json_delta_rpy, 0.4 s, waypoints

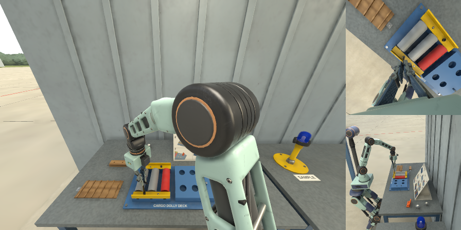R 390 283 149, -1 0 -100, 85 -52 -1, 5. Base. Camera 12 135 664, 91 0 -41, 0 -100 0

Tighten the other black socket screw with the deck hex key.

{"arm": {"position": {"x": 0.0, "y": -1.0, "z": -3.2}, "rotation": {"roll": -0.2, "pitch": 0.2, "yaw": -0.1}, "grip": 0.00}, "base": {"forward": 0.0, "left": 0.1, "turn_left": 0.0}}
